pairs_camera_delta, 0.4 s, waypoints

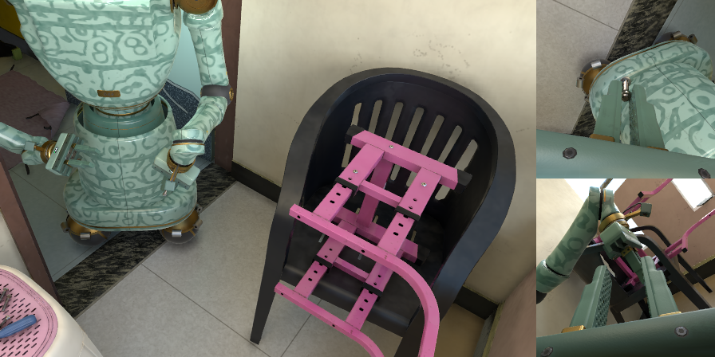R -474 -56 1174, 92 11 -37, -25 91 -33, 30. L -278 26 1204, -41 54 74, -84 -54 -7, 9. Camera 1389, 10 -73 -67

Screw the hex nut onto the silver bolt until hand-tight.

R: position x=+0 y=+0 z=+0 rotation rx=+0.0 ry=+0.0 rz=+0.1 grip=+1 | L: position x=+60 y=+24 z=+27 rotation rx=-1.4 ry=+5.6 rz=-32.4 grip=-1
